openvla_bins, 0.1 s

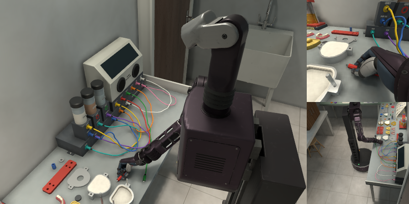R -150 345 1179, -37 92 11, -80 -38 46, 3, tips 14 28 105, 14 50 106, 5 36 62, -8 33 56, -18 33 50. Base. Camera 1012, 0 -79 -62

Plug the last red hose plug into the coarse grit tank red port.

128 128 128 128 128 128 1 129 133 125 129 123 124 128 128 128 128 128 128 128 128 128 128 128 128
